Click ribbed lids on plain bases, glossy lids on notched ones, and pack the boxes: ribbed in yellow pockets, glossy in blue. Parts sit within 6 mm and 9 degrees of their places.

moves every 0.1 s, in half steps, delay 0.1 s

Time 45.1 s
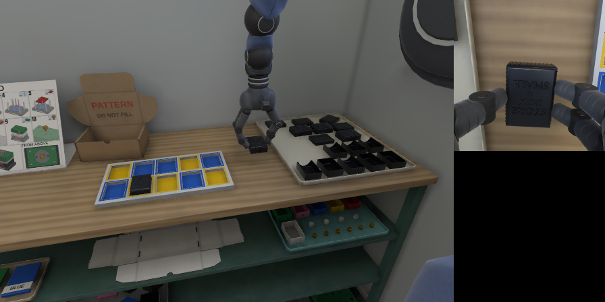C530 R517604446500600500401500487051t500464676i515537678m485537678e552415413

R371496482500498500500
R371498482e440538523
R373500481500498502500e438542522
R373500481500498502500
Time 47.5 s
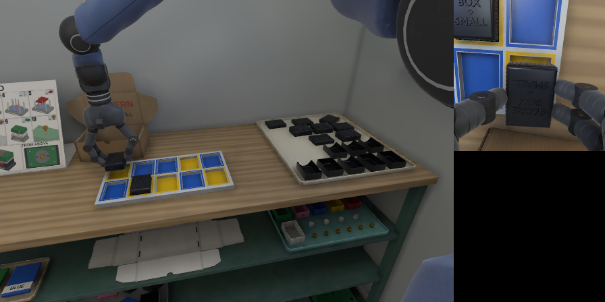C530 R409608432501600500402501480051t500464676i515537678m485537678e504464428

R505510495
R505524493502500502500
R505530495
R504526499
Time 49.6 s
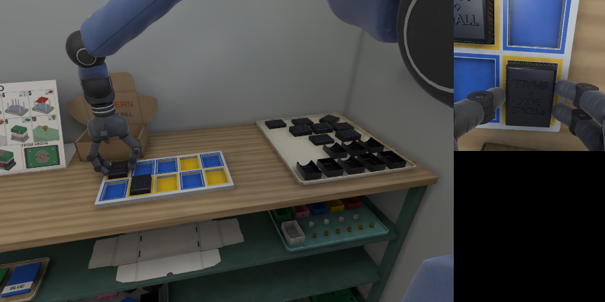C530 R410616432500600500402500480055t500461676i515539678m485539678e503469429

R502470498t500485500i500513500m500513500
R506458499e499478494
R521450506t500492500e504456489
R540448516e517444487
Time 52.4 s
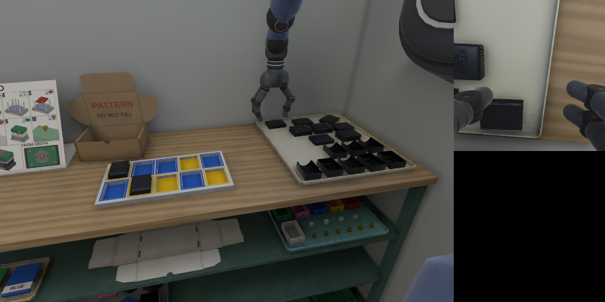C530 R544604502500600499403500477084t500446676i515552678m485552678e560432424

R611506555e529550526
R609506554
R595506547
R577504536
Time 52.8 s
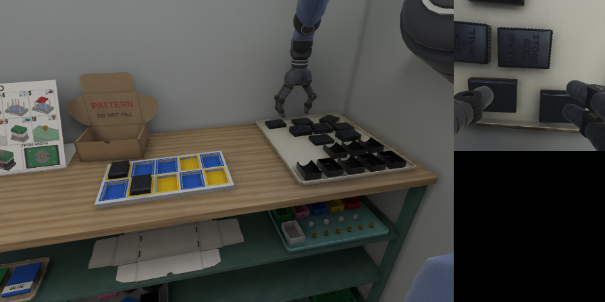C530 R568606515499600499403499477084t500446676i515552678m485552678e568440428

R547500522
R517496507502498498500
hold
R497496495500500498500
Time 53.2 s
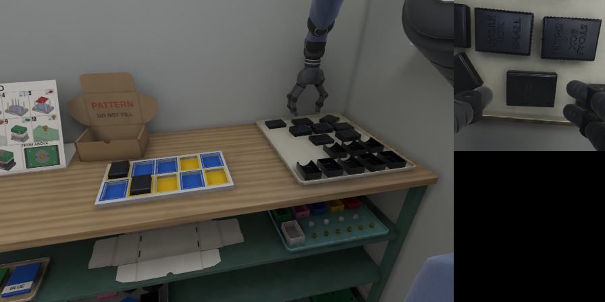C530 R579607521499600500403499476084t500446676i515552678m485552678e572444430

hold
hold
hold
hold
R495496497
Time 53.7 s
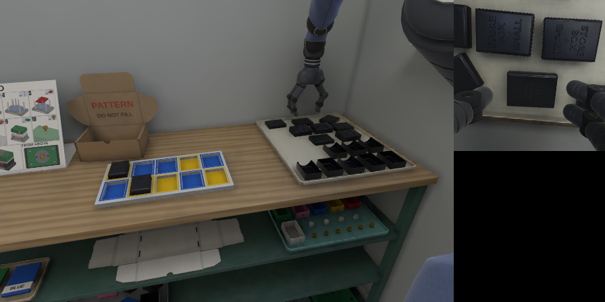C530 R579607521500600500403500477084t500446676i515552678m485552678e572444430

hold
hold
hold
R496520501
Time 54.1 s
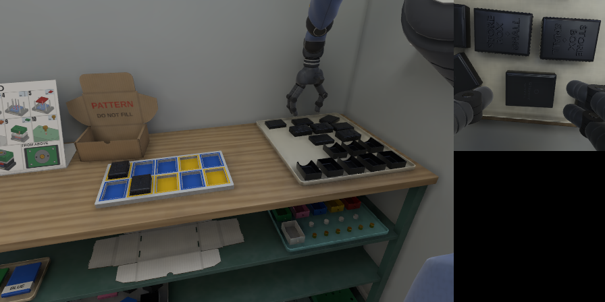C530 R579607521500600500403500477084t500446676i515552678m485552678e571444430

R493540503
R494548501
R498540500
R500528498
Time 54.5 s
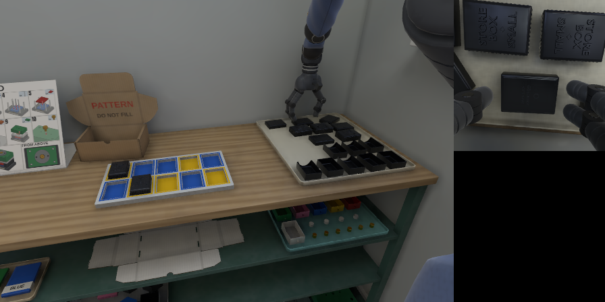C530 R578615521499600499403499476084t500446676i515552678m485552678e571450432

R499516496
R499506496
hold
hold
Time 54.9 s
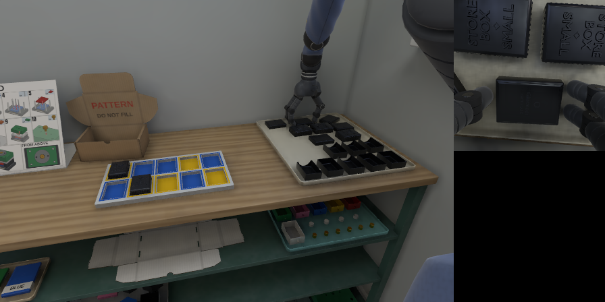C530 R578620521500600500403499476084t500446676i515552678m485552678e571454434

R498496498
Rt500505500i500496500m500496500
Ri500495500m500495500
R498498498t500505500i500495500m500495500
Rt500505500i500495500m500495500
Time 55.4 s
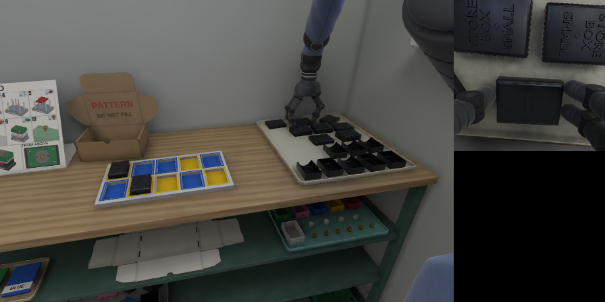C530 R578620521500600500403500476077t500450676i515549678m485549678e571454434

R498500498t500500501i500499500m500499500
R501498496t500509499i500493499m500493499
R501494496t500520497i500486498m500486498
R498484498t500528494i500480497m500479497
R498472498i500480497
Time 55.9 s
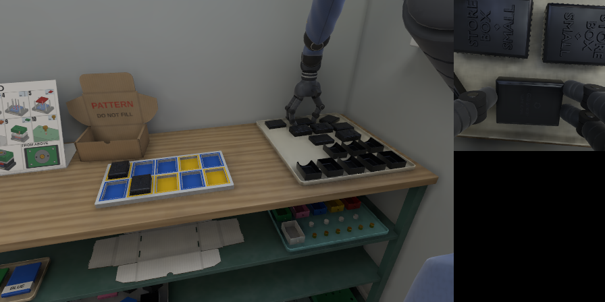C530 R578620521500600500403500476073t500452676i515547678m485547677e571454434

R499460496t500527494i500478497m500478497
R498454491500496500500
R493450474500484500500
R487446451500472500500e469452482
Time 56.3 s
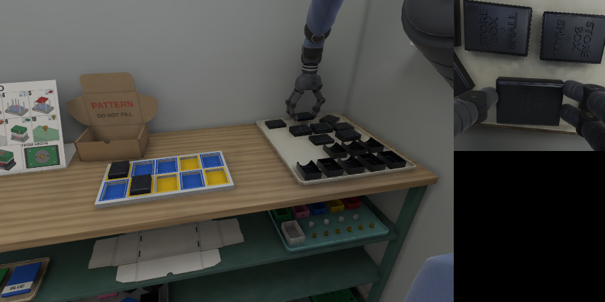C530 R578612520500600500404500474072t500453676i515547678m485547678e571448431

R480456416500458500500
R473468389500450500500
R468484375500446500500
R470492374498446500500
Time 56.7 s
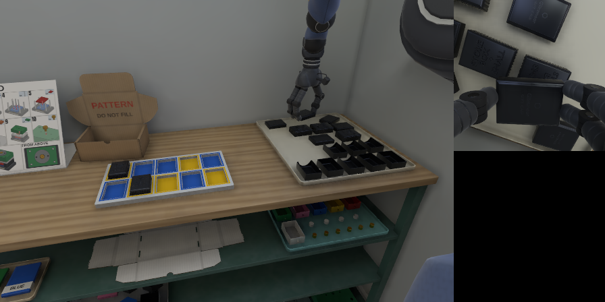C530 R573604501500600501417501444072t500453676i515547678m485547678e564432424

R468500373498444500500
R468506373498444502500
R470508374498446502500
R470508372498446500500
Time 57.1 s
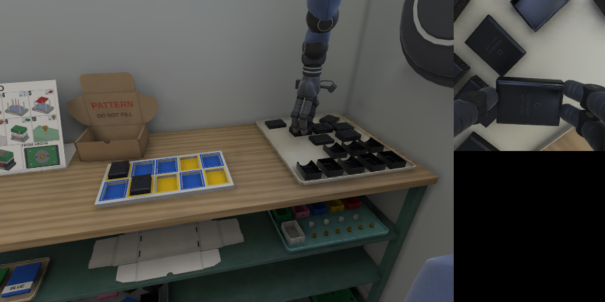C530 R567604474500600501447501415072t500453676i515547678m485547678e553421417

R472512372498446500500
R470514374498446500500
R470514376498446500500
R474514383498448500500
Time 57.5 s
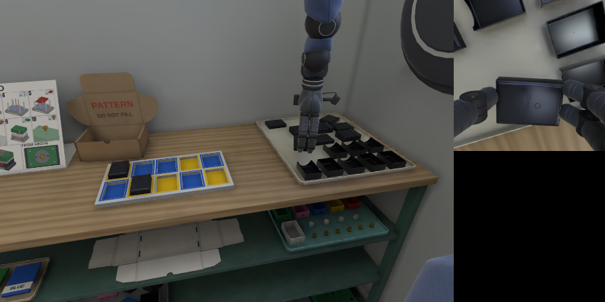C530 R561607447500600501485501401072t500453676i515547678m485547678e544416413

R479512402498458502500
R484510427498468502500
R492504460498482500500
R499500485
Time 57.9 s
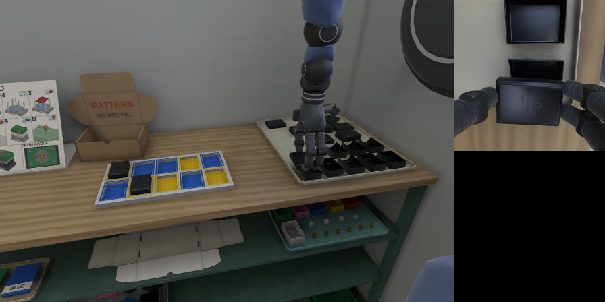C530 R556610428500600501514501401072t500453676i515547678m485547678e538415411

hold
hold
hold
hold
hold
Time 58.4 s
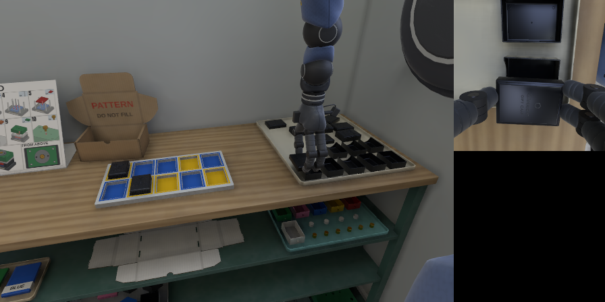C530 R556610428500600500515500401072t500453676i515547678m485547678e538415411

R504498499
hold
hold
hold
R511500494510500492500
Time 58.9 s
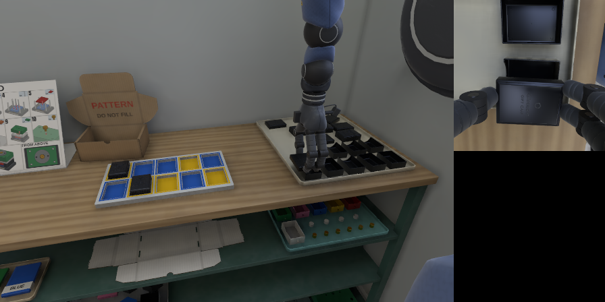C530 R557610428500600500515500401072t500453676i515547678m485547678e538415412

R520502492518500483500
R518502489518498483500
R514502493513498486500
R509506496507500493500
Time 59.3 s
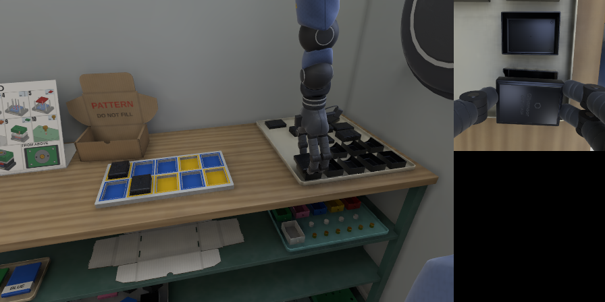C530 R560611427509599509516508402072t500453676i515547678m485547678e533416411

R504508499
R508506500
R512500500500500502500
R514502503497498514500
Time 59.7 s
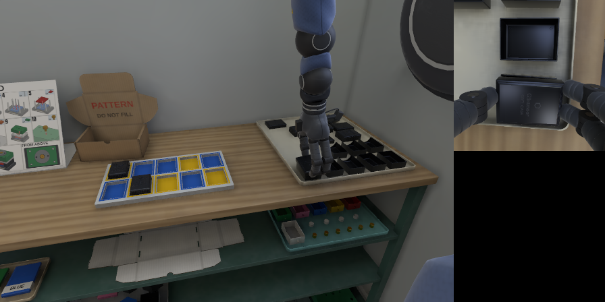C530 R561613427512599512516510402072t500453676i515547678m485547678e531419413

R514504503497496526500
R511502506498498522500
R506500509496500509500
R498504510487500502500
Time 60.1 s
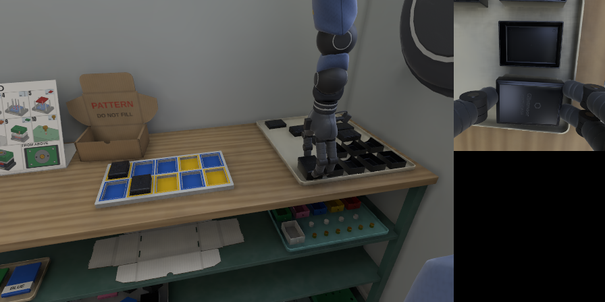C530 R563614428499599511516511402072t500453676i515547678m485547678e540420415

R496506509480500498500
R497504505486500497500
hold
hold
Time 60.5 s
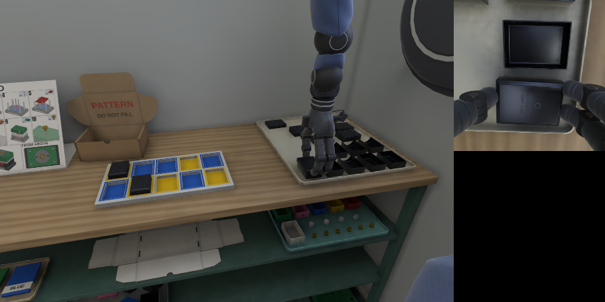C530 R563615430499600500516501401072t500453676i515547678m485547678e539421416

R502496498500500500500
hold
hold
R500506498
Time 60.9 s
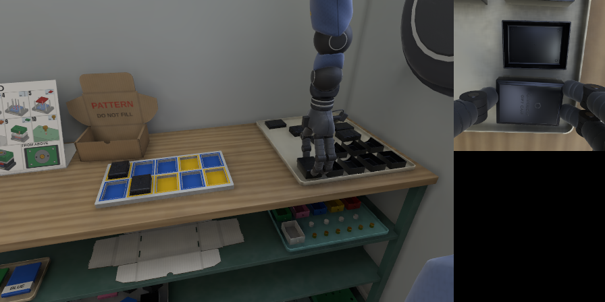C530 R563615430500600500516500401072t500453676i515547678m485547678e539421416

R500514498
R500518498
R500516498
R500516498
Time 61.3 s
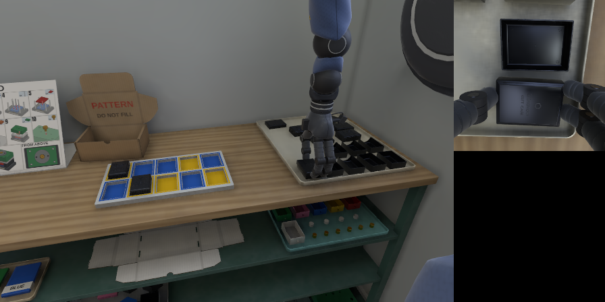C530 R563617430500600500516500401072t500453676i515547678m485547678e539423418

R500512498
R500496498
R500478498
R500460498
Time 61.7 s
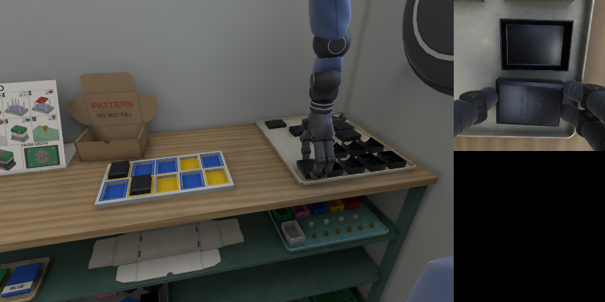C530 R563617430500600500516500401072t500453676i515547678m485547678e539423418

R499446496
R486450497
R473462503
R479480504
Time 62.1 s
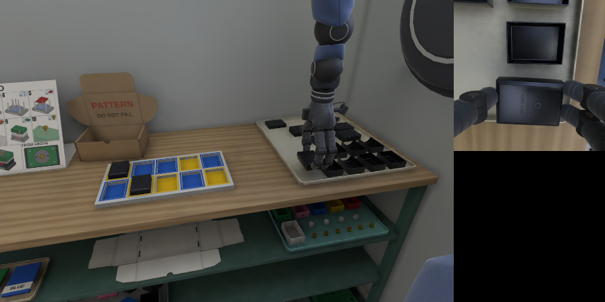C530 R562608430500600500516500401072t500453676i515547678m485547678e539415411

hold
hold
hold
R475494503
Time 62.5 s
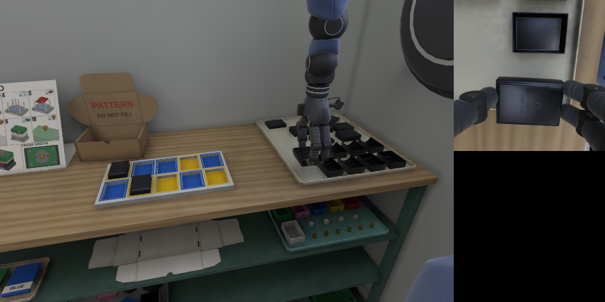C530 R559606431500600500516500401072t500453676i515547678m485547678e538413409

R445492509500498500500
R415490516
R396490520
R389492523500498500500
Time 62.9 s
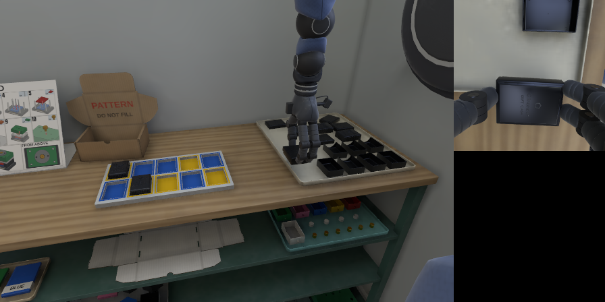C530 R549605433500600500517500401072t500453676i515547678m485547678e534411407

R387496522
R387498522
R385500522
R385502524502498500500
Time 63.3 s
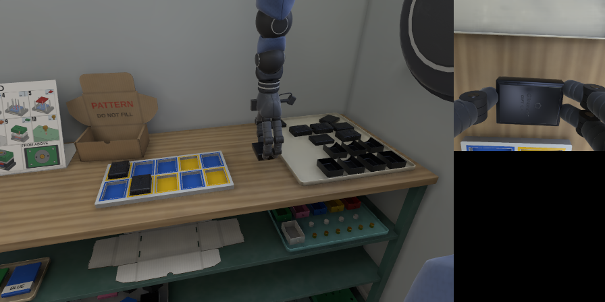C530 R524604439500600500518500402072t500453676i515547678m485547678e528411406

R387502522e461528513
R389504523500498502500e462532515
R398508520500498502500
R415508518
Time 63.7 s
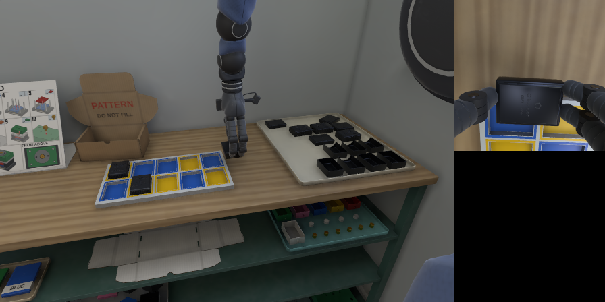C530 R499606444501600500519500402072t500453676i515547678m485547678e520415407

R438504512
R469500504
hold
hold
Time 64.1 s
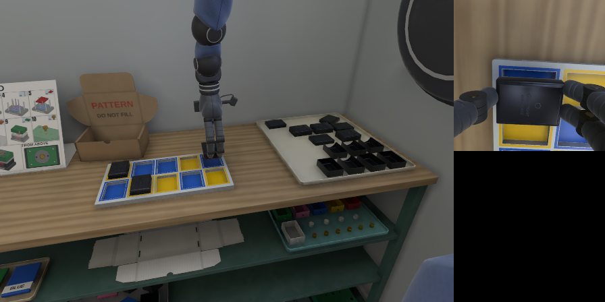C530 R485608447500600500519500402072t500453676i515547678m485547678e516419409

hold
hold
R502498500
hold
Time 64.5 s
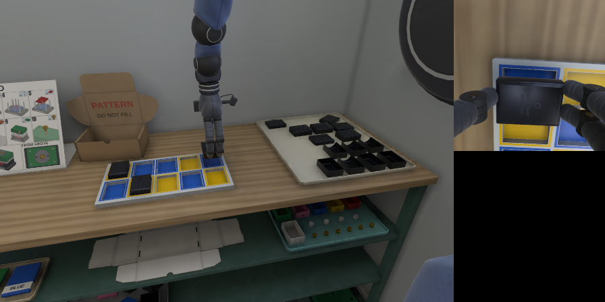C530 R485607447500600500519500402072t500453676i515547678m485547678e516419409

R504498501
hold
hold
hold
R502512498
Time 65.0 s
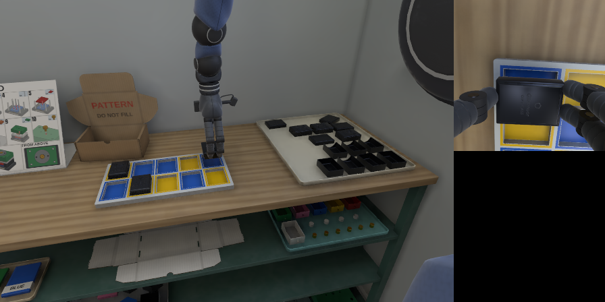C530 R485608447500600500519500402072t500453676i515547678m485547678e516419409

R502528500
R502532500
R502528498
R502518498
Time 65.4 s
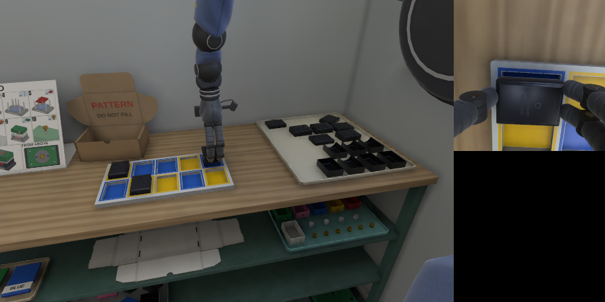C530 R485613447500600500519500402072t500453676i515547678m485547678e516424412

R502510498
hold
R502500498
R502498498
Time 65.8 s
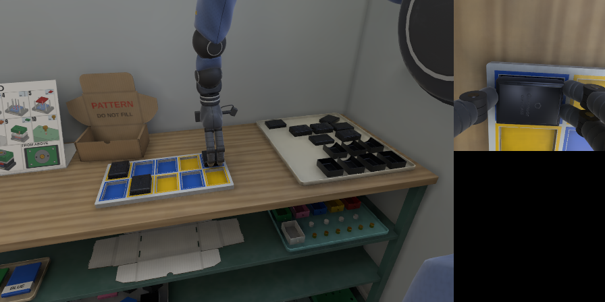C530 R485616447500600500519500402072t500453676i515547678m485547678e515426414

hold
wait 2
R503494496
hold
hold
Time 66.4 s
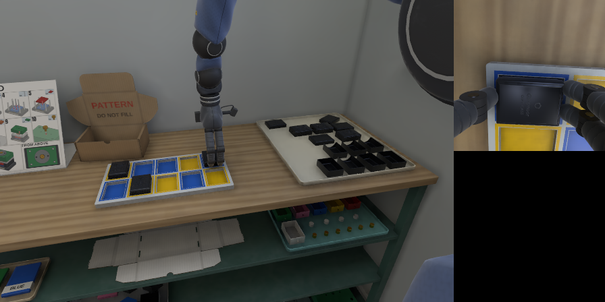C530 R485616447500600500519500402072t500453676i515547678m485547678e515426414

hold
Rt500521497i500484498m500483498
R502498498t500507500i500494500m500494500
Rt500499500i500501500m500501500
R502494498t500498500i500502500m500502500
R502490498t500497500i500503500m500503500
R502484498t500497500i500504500m500504500
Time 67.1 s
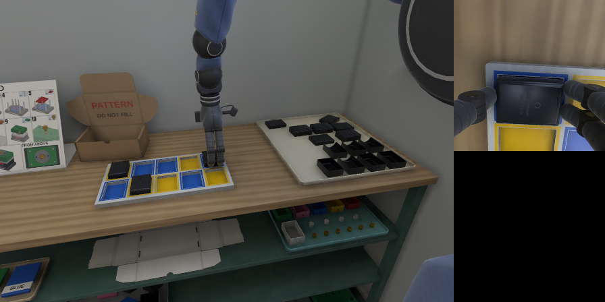C530 R485616447500600500519500402076t500450676i515549678m485549678e515426413

R502472498e494490491
R504458499t500498500i500502500m500502500e497480483
R517448505
R536444515
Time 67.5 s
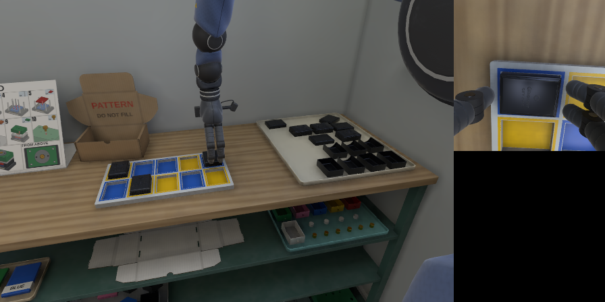C530 R485611447500600500519500402082t500448677i515552678m485552678e515421410

R569450534
R596460550
R611474557
R615484560e526508515
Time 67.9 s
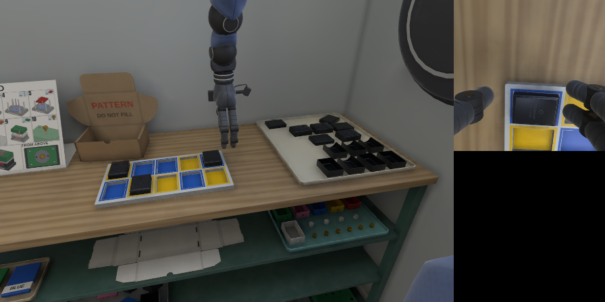C530 R498601454500600500519500402082t500447677i515552678m485552678e522414406

R615492560
R615494558
R617498558
R617500558
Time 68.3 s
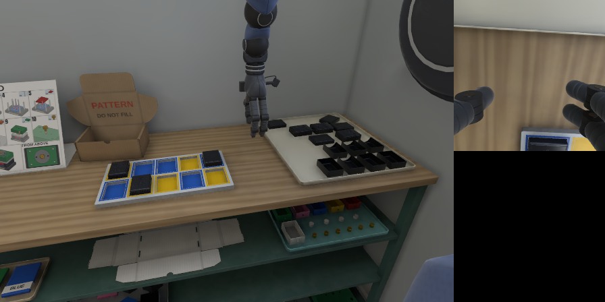C530 R523599467500600500520500402082t500447677i515552678m485552678e529414409

R615502558
R615504558
R615506558
R615506560
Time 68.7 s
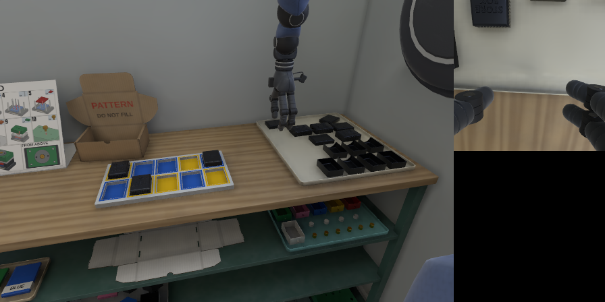C530 R548600480499600499520500402082t500447677i515552678m485552678e538420415

R615508558
R615508558
R613510557
R608510554
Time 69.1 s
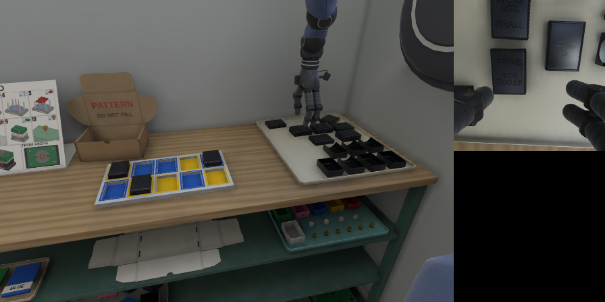C530 R573602494499600499520499402082t500447677i515552678m485552678e547429422

R589508544
R565504531
R534500515
hold
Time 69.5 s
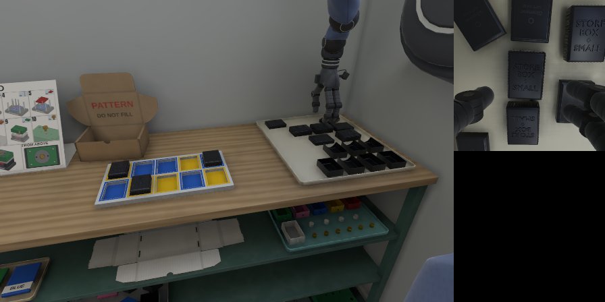C530 R592605504499600499520499402082t500447677i515552678m485552678e557438428

hold
hold
hold
hold
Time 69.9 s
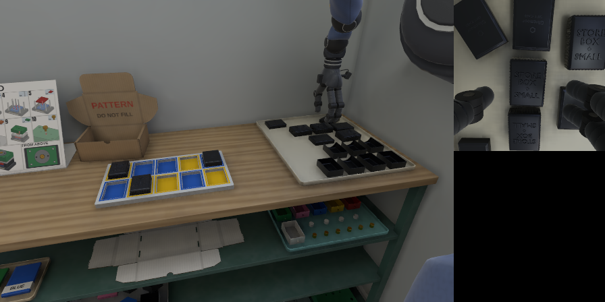C530 R593605505500600500520500402082t500447677i515552678m485552678e558438428

R498498498
R496498497
hold
R496496497
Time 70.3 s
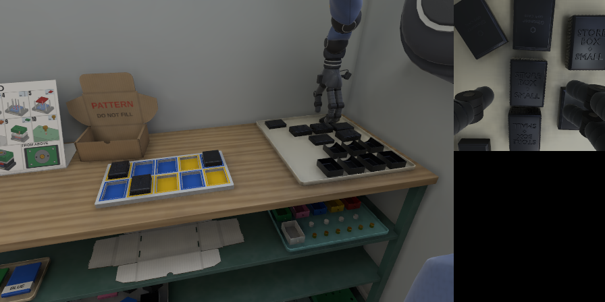C530 R593605505500600500520500402082t500447677i515552678m485552678e557439428

hold
hold
R500498500500498500500t500505500i500495500m500495500
R500500502
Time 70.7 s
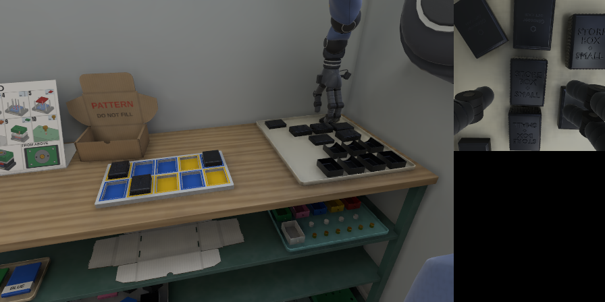C530 R593605505500600500520500402082t500447677i515552678m485552678e557439428

Rt500505500i500495500m500495500
Rt500505500i500495500m500495500
Rt500505500i500495500m500495500
Rt500503500i500498500m500498500
